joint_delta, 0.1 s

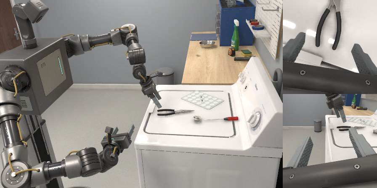R joints 33 44 -36 94 -46 40 -154, 514 -160 130, 7 100 2, 96 -8 26, 70. L joints 97 25 -109 101 -71 -23 -5, 609 199 76, 44 7 -90, 17 -99 1, 90. Torso joints 801. Camera 855 -1113 775, -23 87 -43, 97 21 -9

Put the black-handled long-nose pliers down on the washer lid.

R500500500500500499500500 L582494463546501560550500
